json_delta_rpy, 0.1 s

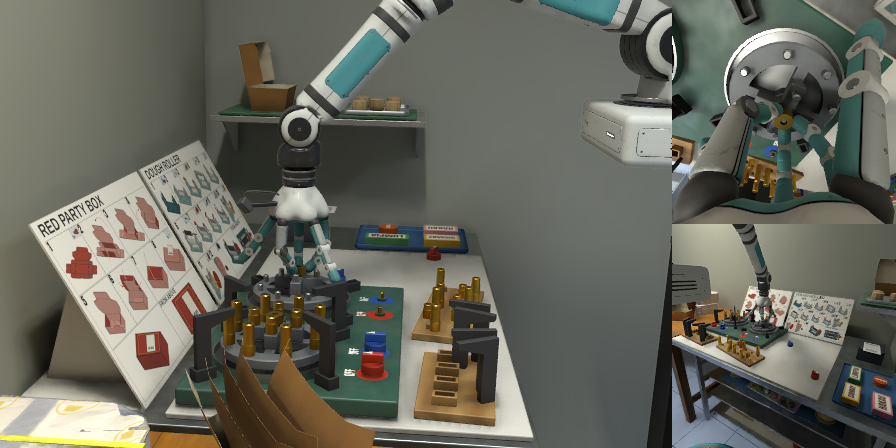R 683 95 111, 0 0 -100, -49 -87 0, 18, tips 0 -16 146, 102 -33 138, 11 13 146, -10 15 146, -103 -34 137. Base. Camera 497 1464 525, 8 -97 -24, -100 -9 2

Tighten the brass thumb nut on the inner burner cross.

{"arm": {"position": {"x": 0.8, "y": 0.2, "z": 0.6}, "rotation": {"roll": 0.5, "pitch": 0.0, "yaw": -7.8}, "grip": 0.12, "index": {"index_x": -1.9, "index_y": 0.0, "index_z": 0.2}, "little": {"little_x": 0.7, "little_y": 0.3, "little_z": 1.3}}}
